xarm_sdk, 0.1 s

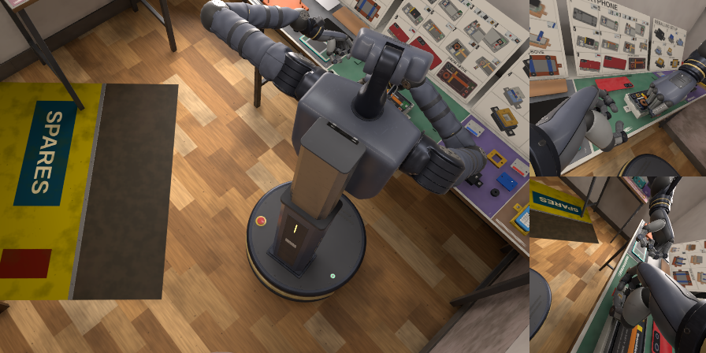R 363 86 840, 1 2 -100, 12 99 2, 3, tips 17 33 106, 18 59 107, 6 44 69, -10 41 62, -21 40 56. L 399 218 881, -28 -72 -63, -93 37 0, 9, tips 18 -30 107, 18 -64 108, 6 -43 74, -10 -40 66, -21 -39 60. Base. Camera -596 -141 2164, 33 22 -92, 62 -79 4
right.set_servo_cartesian([363.1, 86.2, 839.9, 179.1, 0.2, 173.3])
right.set_gripper_position(30)
right.move_thumb(17.3, 33.2, 106.1)
right.move_index(18.2, 59.5, 107.5)
right.move_middle(6.4, 43.7, 69.1)
right.move_ring(-9.6, 40.7, 61.7)
right.move_little(-20.9, 40.4, 55.6)
left.set_servo_cartesian([399.4, 218.4, 880.5, -179.6, -50.8, -111.9])
left.set_gripper_position(78)
left.move_thumb(17.8, -29.8, 106.6)
left.move_index(17.6, -64.4, 107.9)
left.move_middle(5.8, -43.0, 74.3)
left.move_ring(-10.1, -40.4, 65.9)
left.move_little(-21.0, -39.4, 59.7)
base.move(0.0, 0.0, 0.0)

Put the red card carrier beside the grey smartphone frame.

right.set_servo_cartesian([362.3, 86.5, 824.8, 178.8, 0.5, 173.4])
right.set_gripper_position(16)
right.move_thumb(17.1, 34.0, 105.4)
right.move_index(18.1, 58.3, 107.0)
right.move_middle(6.3, 43.7, 69.6)
right.move_ring(-9.7, 41.0, 62.4)
right.move_little(-20.6, 40.5, 55.6)
left.set_servo_cartesian([399.4, 217.9, 880.6, -179.6, -50.8, -111.9])
left.set_gripper_position(75)
left.move_thumb(17.8, -29.7, 106.7)
left.move_index(17.5, -64.1, 107.7)
left.move_middle(5.8, -43.1, 74.5)
left.move_ring(-10.1, -40.3, 65.7)
left.move_little(-21.4, -39.5, 59.0)
